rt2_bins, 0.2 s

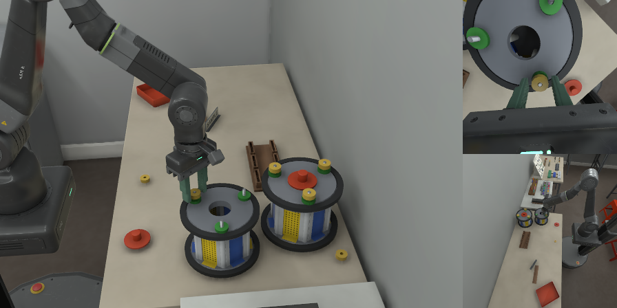R 511 -120 164, -1 0 -100, -75 -66 1, 38. Base. Camera 545 -994 903, 5 81 -59, 100 -7 -2

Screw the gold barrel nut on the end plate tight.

0 128 128 128 128 128 185 255 128 128 128
